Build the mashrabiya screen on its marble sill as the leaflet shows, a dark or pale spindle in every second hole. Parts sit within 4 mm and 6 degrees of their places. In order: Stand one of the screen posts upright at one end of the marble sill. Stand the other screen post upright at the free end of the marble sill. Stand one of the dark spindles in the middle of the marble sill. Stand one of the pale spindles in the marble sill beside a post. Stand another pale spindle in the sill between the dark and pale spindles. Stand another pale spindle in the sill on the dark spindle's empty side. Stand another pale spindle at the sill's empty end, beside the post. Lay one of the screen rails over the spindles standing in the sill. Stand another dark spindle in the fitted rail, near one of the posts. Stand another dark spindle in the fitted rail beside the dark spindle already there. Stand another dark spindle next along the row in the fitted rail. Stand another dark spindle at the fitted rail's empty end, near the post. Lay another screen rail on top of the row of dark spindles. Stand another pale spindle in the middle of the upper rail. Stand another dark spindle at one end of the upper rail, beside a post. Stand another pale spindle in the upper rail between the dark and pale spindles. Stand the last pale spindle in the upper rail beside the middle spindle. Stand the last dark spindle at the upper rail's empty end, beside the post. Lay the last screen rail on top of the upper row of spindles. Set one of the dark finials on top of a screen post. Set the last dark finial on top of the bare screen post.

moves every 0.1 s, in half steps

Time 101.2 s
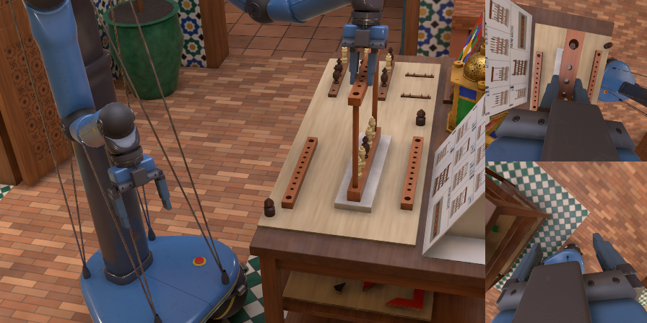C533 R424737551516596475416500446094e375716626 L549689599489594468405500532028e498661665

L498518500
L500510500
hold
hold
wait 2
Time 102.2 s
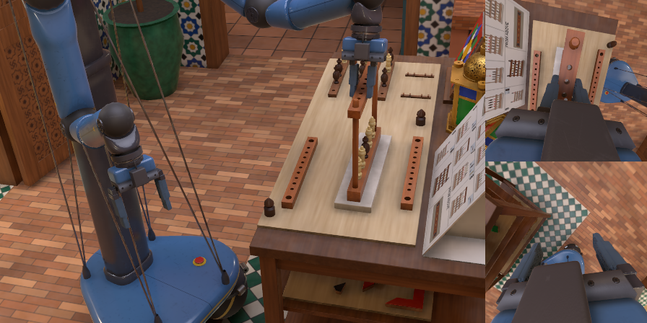C533 R424737551516596475416500446094e375716626 L549698598489594468405500532028e496665666

L500586500
L500586500
L500584500
L500582500
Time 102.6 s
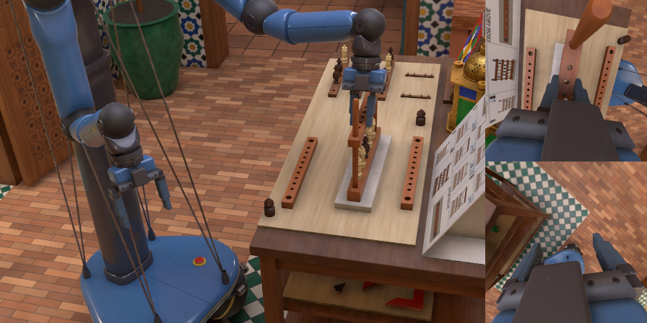C533 R424737551516596475416500446094e375716626 L549717598489594468405500532028e494670668

L500570500
L498554502
L500534502
L500520500
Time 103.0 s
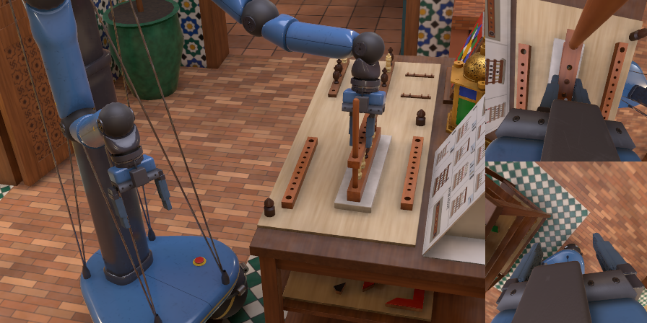C533 R424737551516596475416500446094e375716626 L549730599489594468405500532028e494671668

L500514500
L498512500
L500506500
hold
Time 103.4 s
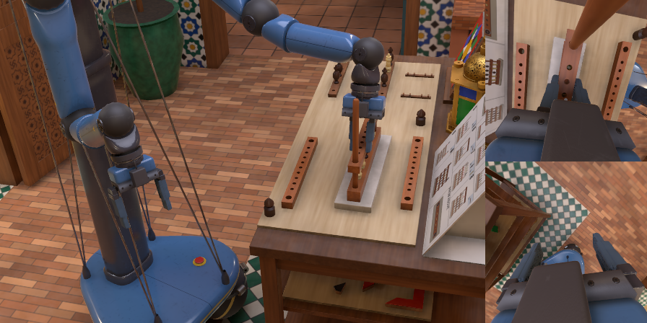C533 R424737551516596475416500446094e375716626 L549733598489594468405500532028e494670668

L500500502
hold
L500498500498500500512
L500498500
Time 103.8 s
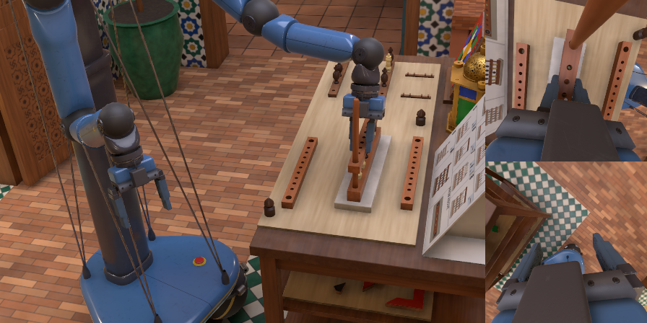C533 R424737551516596475416500446094e375716626 L549733598489594467405500532028e494670668

hold
hold
L498498500
L498482500
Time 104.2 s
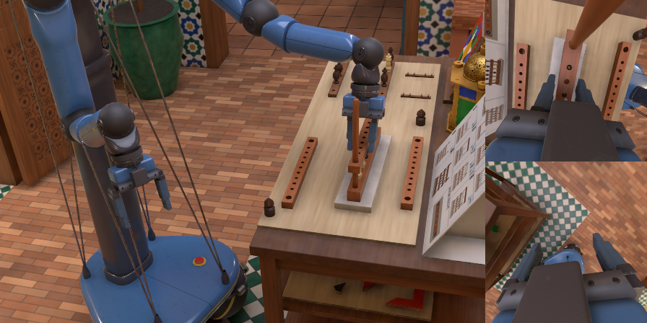C533 R424737551516596475416500446094e375716626 L549733598489594467405500532040e494671668

L500464502
L501438508500498500500
L499424520500492500500
L495446544498482500500
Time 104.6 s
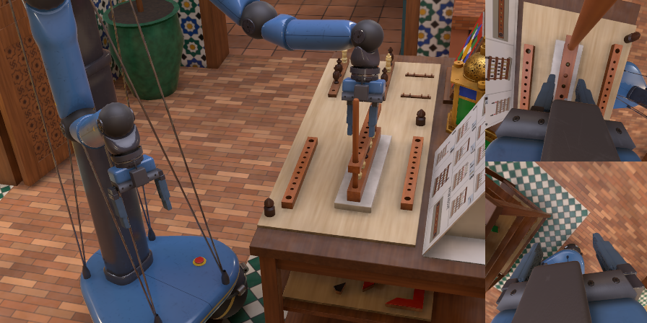C533 R424737551516596476416500446094e375716626 L550721600491594467404501529040e493674670

L493478570496474499500
L494502588496468499500
L497516597496464497500
L500522601496462497500
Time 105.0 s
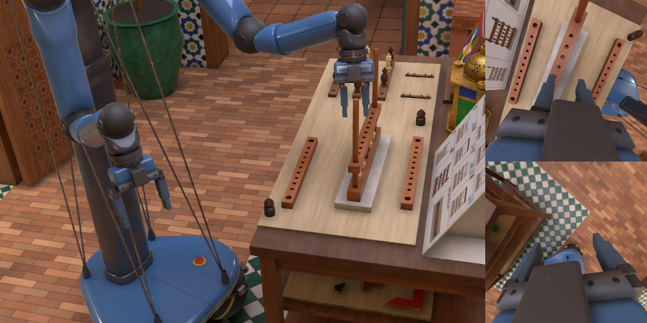C533 R424737551516596476416500446094e375716626 L548719618501593463400503506040e485690683

L500520599494462499500
L503520598494464499500
L505522598496464499500
L505520598496462497500
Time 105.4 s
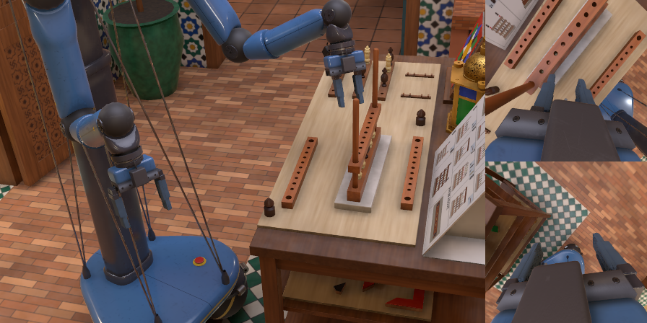C533 R424737551516596476416500446094e375716626 L549724640513591461403504478040e476702696

L506520600496462497500
L508520601496464497500
L509518599496464497500
L511518599496462497500
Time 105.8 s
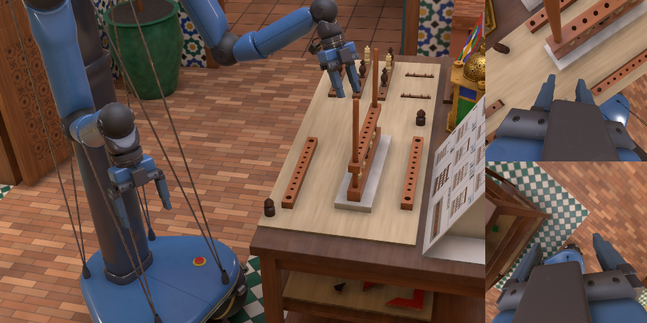C533 R424737551516596475416500446094e375716626 L551728662526589463413505451040e467709707

L513518599494462497500
L513520599494464497500
L513520599496464497500
L515518600496462499500
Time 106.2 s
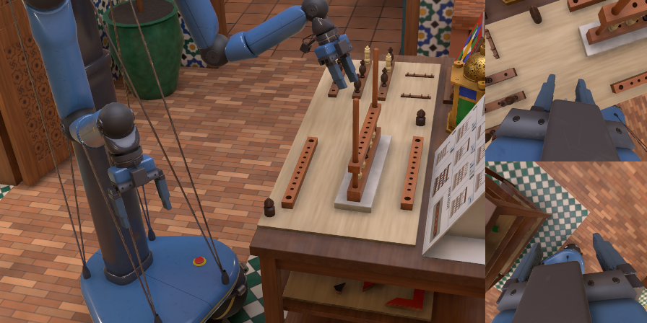C533 R424737551516596475416500446094e375716626 L553732684537587469431504428040e459712714

L517518600496462499500
L519520600496464497500
L519520600496464497500
L521524598496462497500
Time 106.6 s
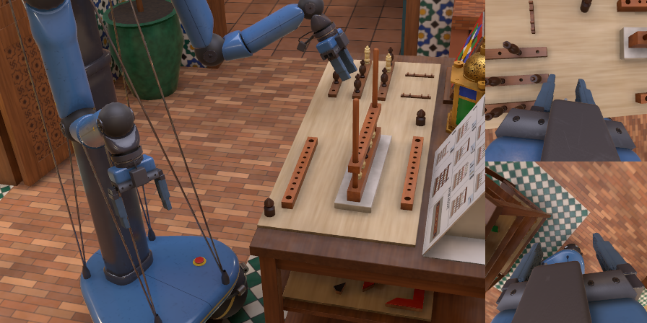C533 R424737551516596475416500446094e375716626 L557736706546586477454501411040e455713718

L520528588496466497500
L515532561498478498500
L507530530500488498500
L503520509
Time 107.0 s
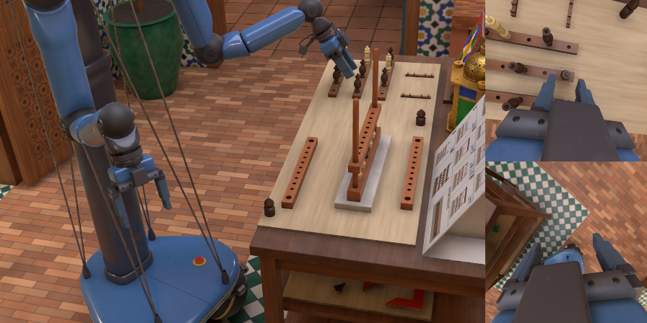C533 R424737551516596475416500446094e375716626 L561743720551585484470500404040e454713720

hold
hold
L498498500
L500500500
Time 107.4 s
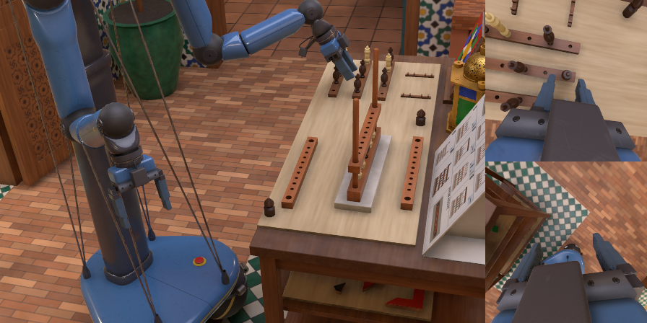C533 R424737551516596475416500446094e375716626 L561744720551585485471500404040e454713720

L505510497
L511522494
L517534493
L522540491
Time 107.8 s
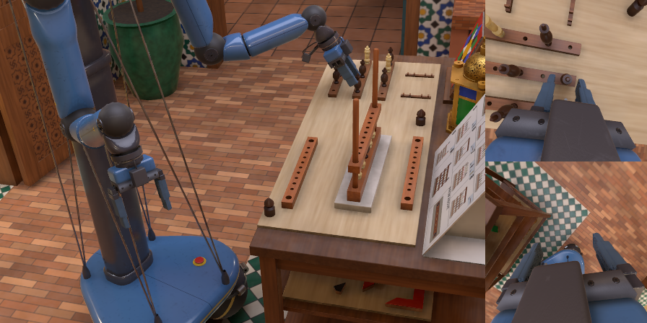C533 R424737551516596475416500446094e375716626 L564750719551585485471500404040e455713720

L519536493
L515524496
L508512499
hold
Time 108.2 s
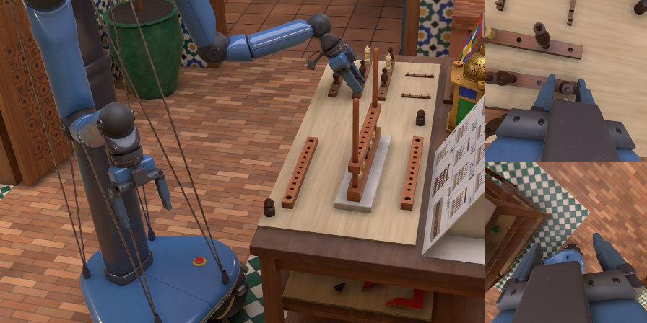C533 R424737551516596475416500446094e375716626 L566755718551585485471500404040e457712720

L498500500
L498500500500500500460
hold
hold
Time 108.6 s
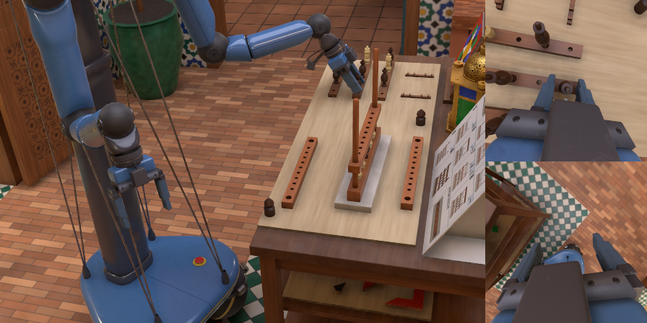C533 R424737551516596475416500446094e375716626 L566755718551585485471500404040e457712720

hold
L500498500
hold
hold
hold
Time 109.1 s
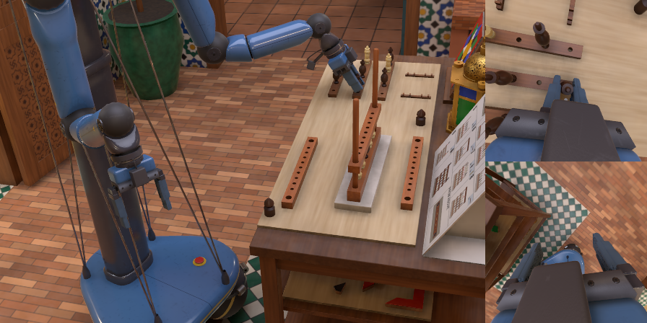C533 R424737551516596475416500446094e375716626 L566754718551585485471500404022e457712720

L500484500
L500466498
L496442487
L492426472
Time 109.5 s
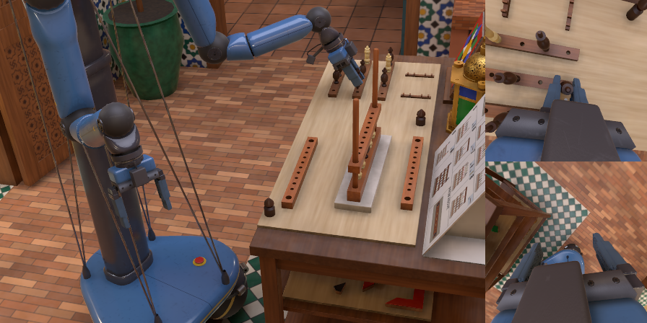C533 R424737551516596475416500446094e375716626 L566747717551585485471500404022e458712720

L485434443
L477454417
L473470405
L473478401
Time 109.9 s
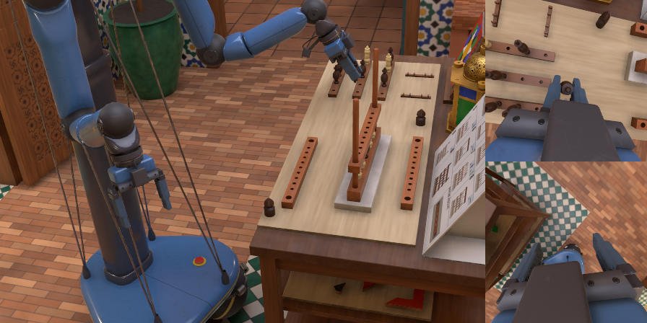C533 R424737551516596475416500446094e375716626 L561736701551585485471501404022e456713716

L473482401498502502500
L473482403
L473480403500502500500
L473480401
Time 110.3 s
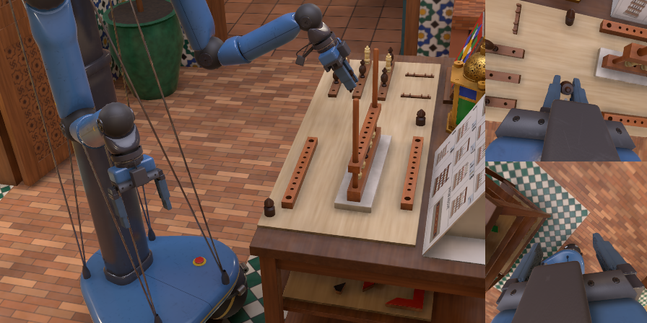C533 R424737551516596475416500446094e375716626 L555732679550585484470500405022e456713711

L472480398
L472482398
L473482401498502500500
L473480403
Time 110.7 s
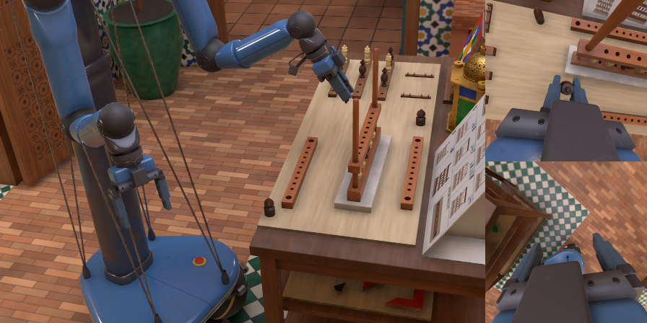C533 R424737551516596475416500446094e375716626 L549728657551585484470500405022e457711704

L473480403
L473480401500502500500
L471482400
L471480400
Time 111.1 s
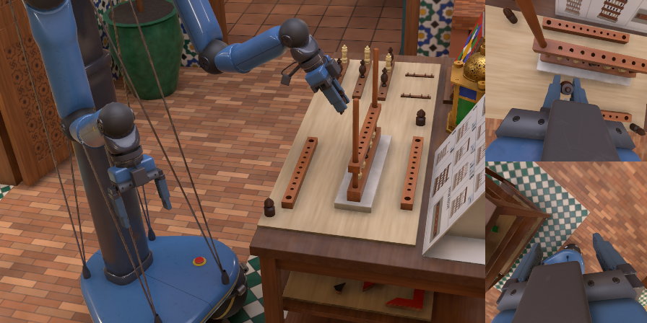C533 R424737551516596475416500446094e375716626 L543724635551585484469500405022e460708693

L473480401
L475480401
L489486401500502500500
L507492402
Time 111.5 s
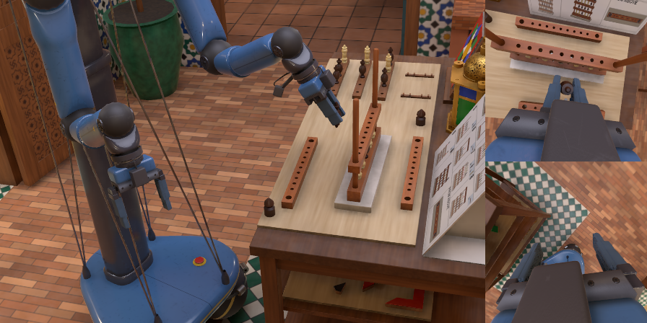C533 R424737551516596475416500446094e375716626 L539720613551585484468501405022e464702680

L536502415
L557512434
L555514460
L539510482
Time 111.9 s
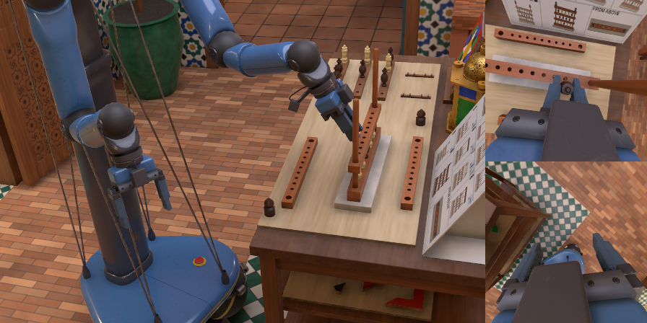C533 R424737551516596475416500446094e375716626 L548722597550585484468501405022e471691669

L521504495
hold
hold
hold
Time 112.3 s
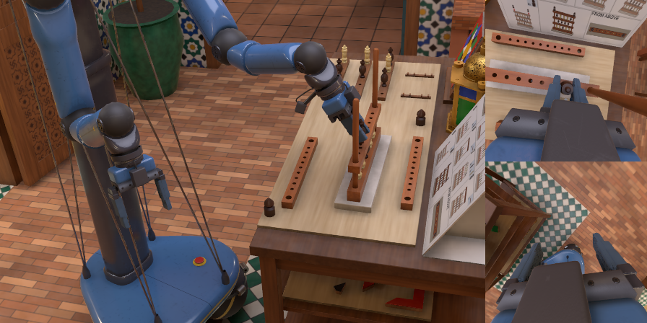C533 R424737551516596475416500446094e375716626 L551722597550585483468500405022e473689668

hold
hold
L502500502
L502500502
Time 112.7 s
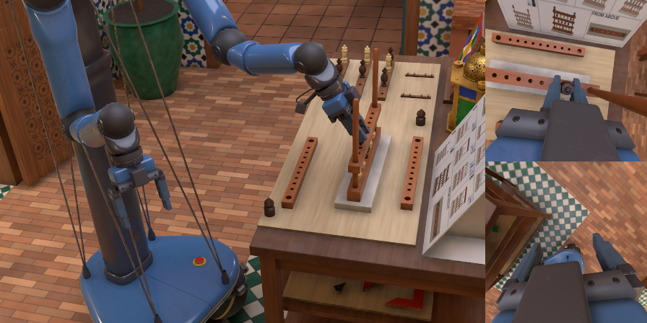C533 R424737551516596475416500446094e375716626 L551723597550585483468500405022e473690668

hold
hold
L498506500
L496514499
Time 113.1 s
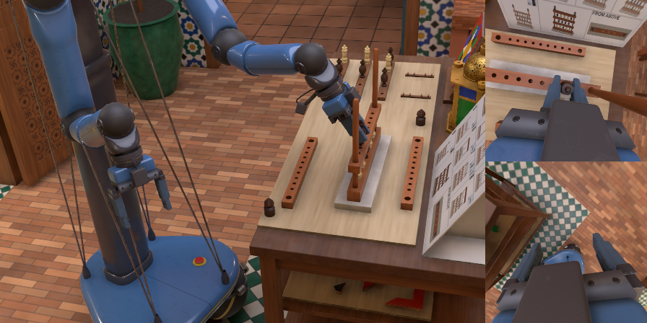C533 R424737551516596475416500446094e375716626 L551724597550585483468500405022e473690668

L498518500
L500516500
L500510502
hold
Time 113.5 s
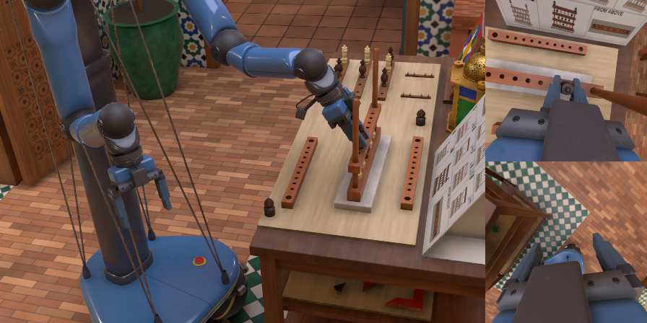C533 R424737551516596475416500446094e375716626 L551727597550585483468500405022e472690668

L498500500
hold
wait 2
L500500500500500502510
L500500500500500502508
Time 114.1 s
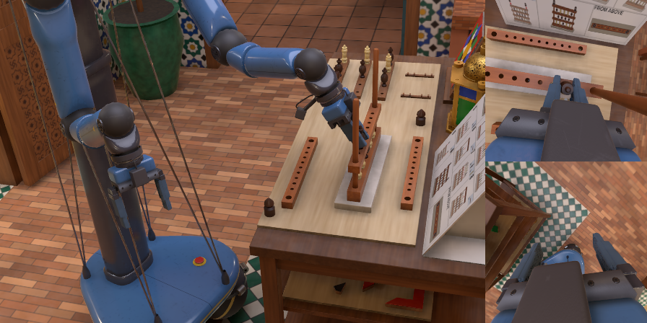C533 R424737551516596475416500446094e375716626 L551727597550585483468500405024e472690668

hold
hold
L493494503
L481486507
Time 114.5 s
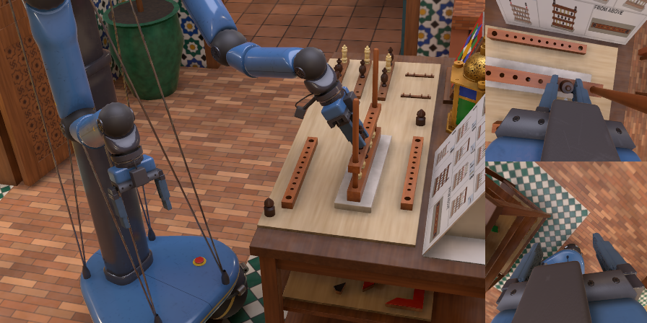C533 R424737551516596475416500446094e375716626 L550726597550585483468500405030e472690669

L461476516
L439464527
L434464546500500500509
L449474569
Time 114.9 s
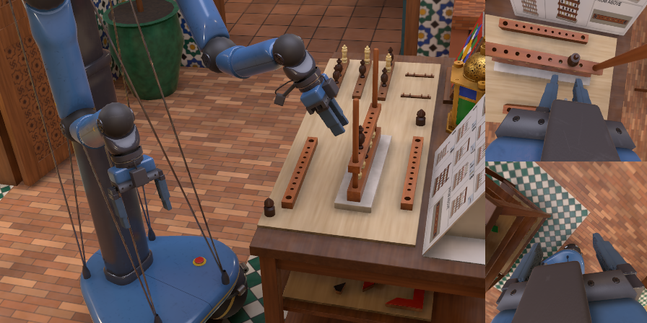C533 R424737551516596476416500446094e375716626 L537719605550585483468500405030e465697674

L472492587
L495508598
L508516604500498500500
L512518605
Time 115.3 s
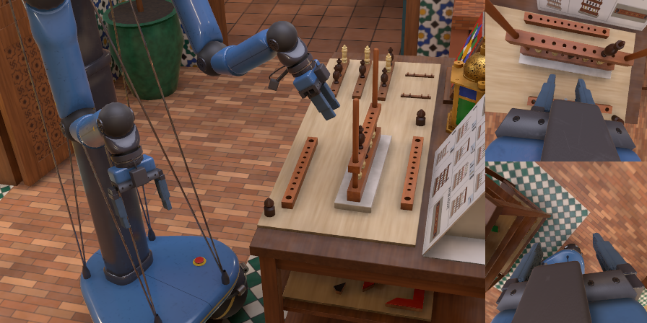C533 R424737551516596476416500446094e375716626 L536721626550585483468499405039e460706688

L510518605
L510516603
L510516605
L510518605
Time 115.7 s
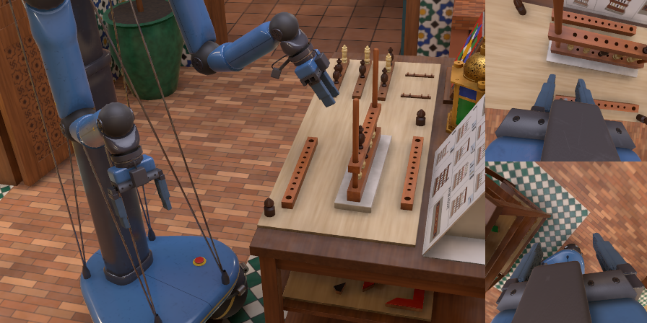C533 R424737551516596476416500446094e375716626 L538724649550585483468499405039e454712701

L510518603
L510516603
L510516603502498500500
L508518603
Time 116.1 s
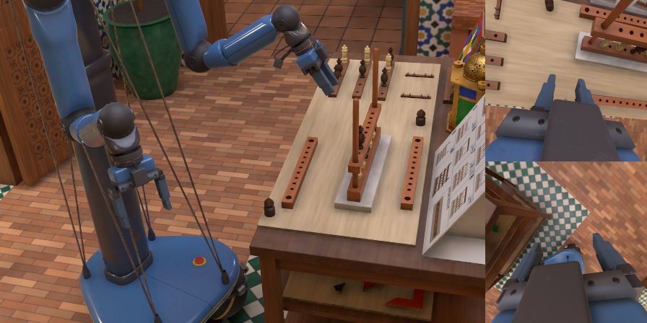C533 R424737551516596475416500446094e375716626 L541728672550585483469500405039e447714711

L508516603
L510516603500498498500
L510518603
L510518603
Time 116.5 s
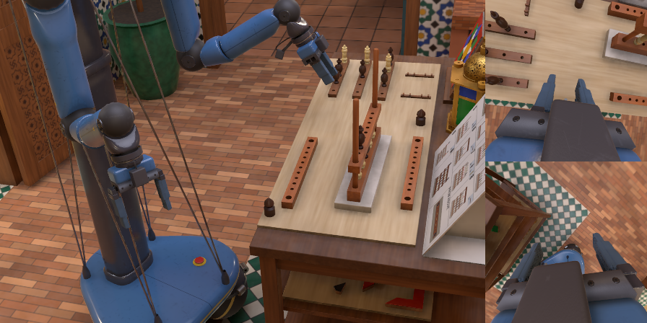C533 R424737551516596475416500446094e375716626 L542732695551585483469500405039e441715716

L510516603
L510516603
L508518603500498500500
L508516603
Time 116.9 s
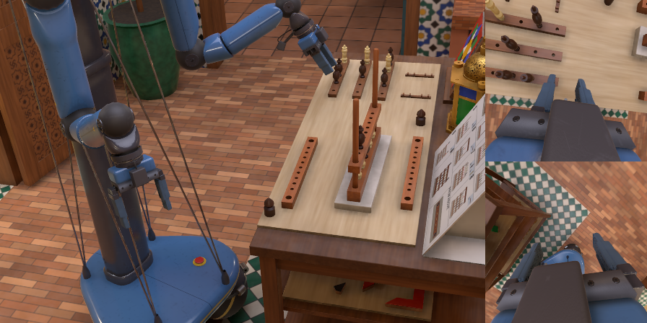C533 R424737551516596475416500446094e375716626 L544736718551585483470499405039e441715719

L510520601502498500500
L509526597
L506530576
L503530543
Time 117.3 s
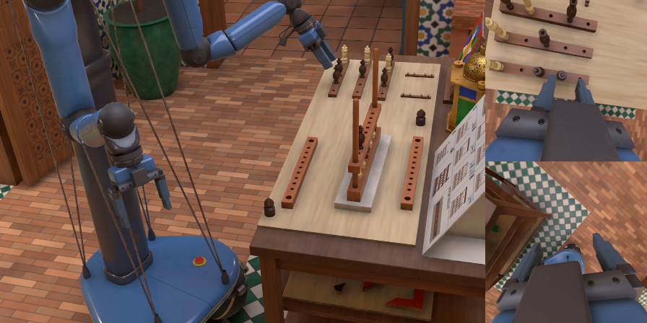C533 R424737551516596475416500446094e375716626 L546742737551585484470500405039e444715721

L501522516
L501510504
hold
hold
hold
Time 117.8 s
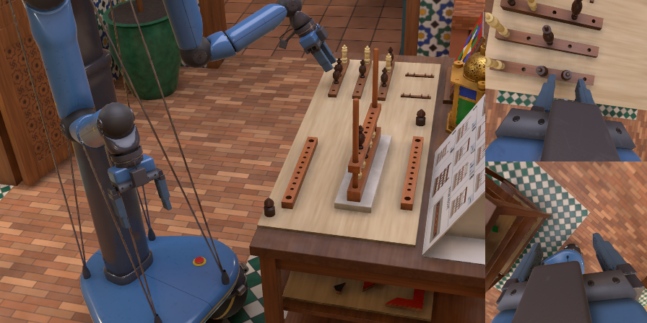C533 R424737551516596475416500446094e375716626 L546744738551585484470500404039e444715722

hold
L504510499
L511522496
L519534493
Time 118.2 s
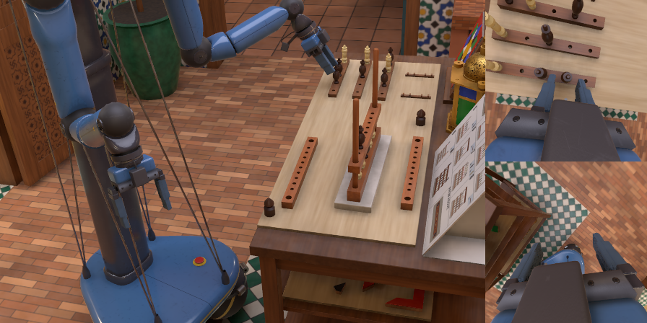C533 R424737551516596475416500446094e375716626 L548747737551585484470500404039e444715722

L524542492
L521538493
L515526494500498500500
L507512497
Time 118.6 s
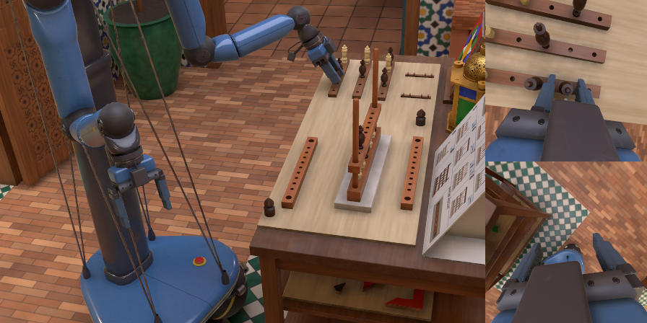C533 R424737551516596475416500446094e375716626 L552755736550585485471500404039e446715722

L502502500500500500500
hold
L500500500500500500461
hold
hold
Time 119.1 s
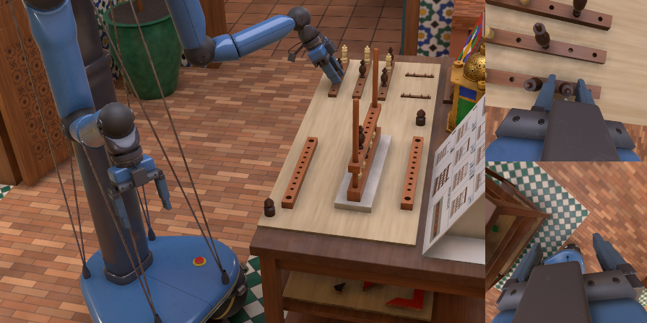C533 R424737551516596475416500446094e375716626 L552755736551585485471500404039e447715722

hold
hold
hold
hold
hold
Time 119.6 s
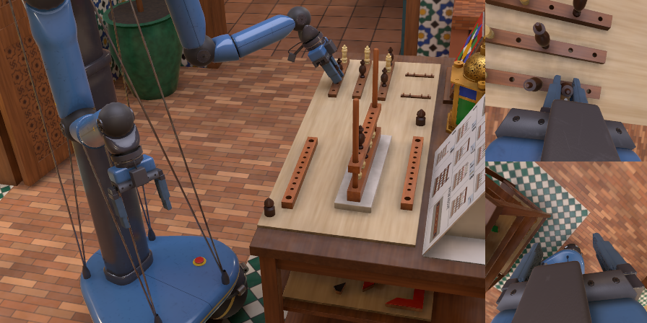C533 R424737551516596475416500446094e375716626 L552755736550585485471500404022e447715722

L500482500
L498462498
L498438486
L497426467
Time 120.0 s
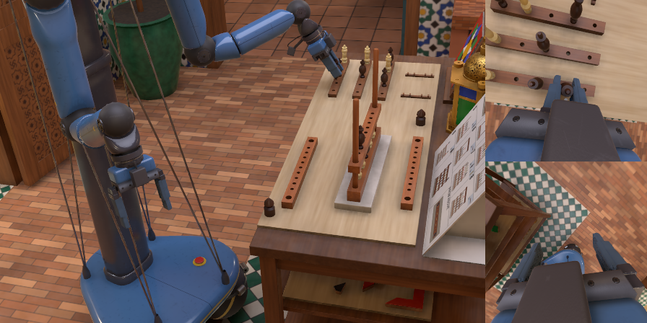C533 R424737551516596475416500446094e375716626 L552747734551585485471500404021e447714722

L494436438
L489456413
L488472399498502500500
L488478395
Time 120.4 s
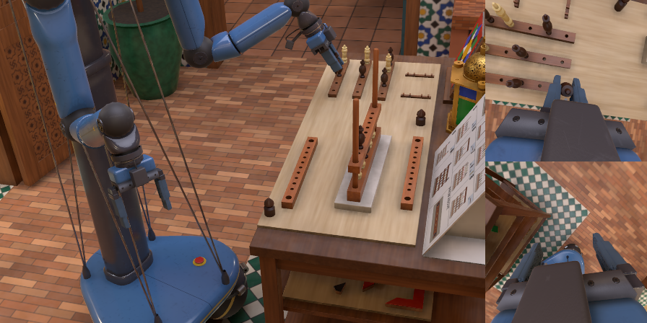C533 R424737551516596475416500446094e375716626 L550736717551585485471500404021e446715719

L488482395
L488482395
L486482395500502500500
L488480397
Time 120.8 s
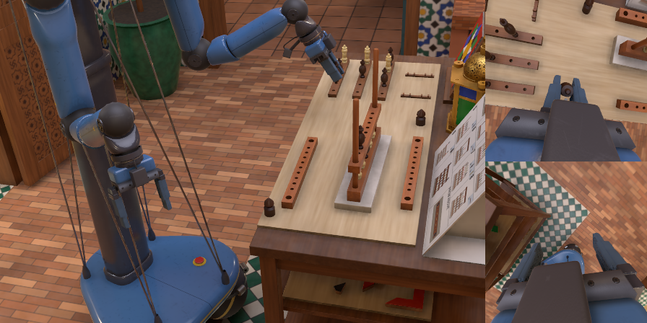C533 R424737551516596475416500446094e375716626 L548732694551585484470500404021e446715716

L488480397
L488480395498502500500
L488480395
L488480395
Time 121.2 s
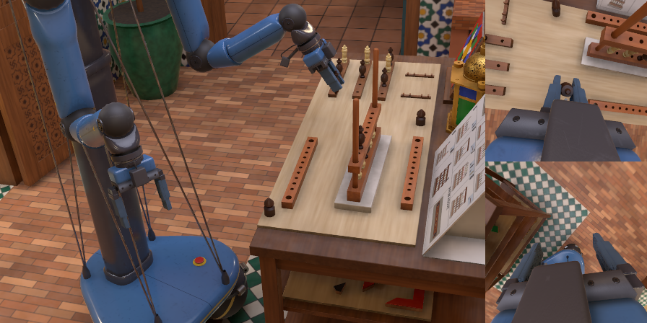C533 R424737551516596475416500446094e375716626 L545728671551585484470500405021e450714710

L486482395
L486482395
L488480395500502500500
L488478395
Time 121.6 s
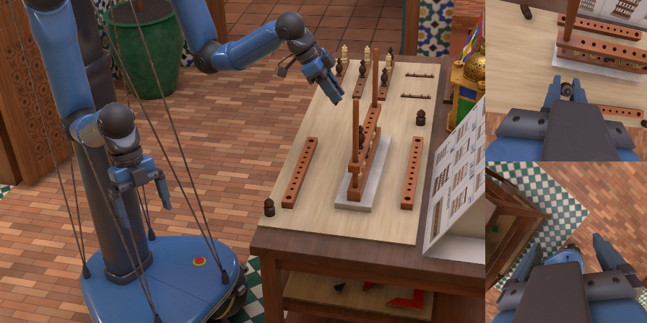C533 R424737551516596475416500446094e375716626 L542724647551585484469500405021e456711700

L488480397498502500500
L492482397
L504486397
L522492400
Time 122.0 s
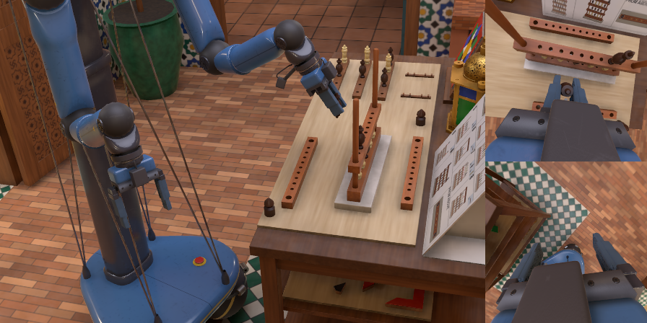C533 R424737551516596475416500446094e375716626 L541720624551584483469500405021e462705687

L546502414
L563512433
L557514460
L541510482498502498500
